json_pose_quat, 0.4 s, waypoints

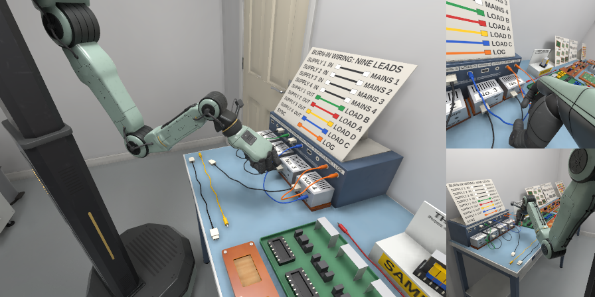R 316 -545 112, 32 -1 -95, -4 -100 0, 16, tips 23 32 129, 23 81 130, 8 53 89, -13 48 80. Base. Camera -209 -826 547, 64 55 -53, 63 -77 -4
{"arm": {"position": [0.316, -0.545, 0.112], "rotation": [0.002, 0.986, -0.021, 0.164], "gripper": 0.016, "thumb": [0.023, 0.032, 0.129], "index": [0.023, 0.081, 0.130], "middle": [0.008, 0.053, 0.089], "ring": [-0.013, 0.048, 0.080]}, "base": [0.000, 0.000, 0.000]}

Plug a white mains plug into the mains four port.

{"arm": {"position": [0.312, -0.468, 0.093], "rotation": [-0.043, 0.965, 0.200, 0.163], "thumb": [0.023, 0.031, 0.129], "middle": [0.008, 0.052, 0.089], "ring": [-0.014, 0.048, 0.080]}}
